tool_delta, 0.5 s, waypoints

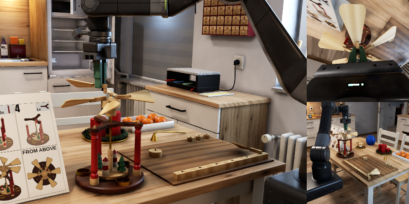R -152 152 1077, 1 100 0, 42 0 91, 9. Base. Camera 449, 1 18 98, 100 -3 0

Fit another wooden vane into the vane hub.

R500501521500500500497 B500500500
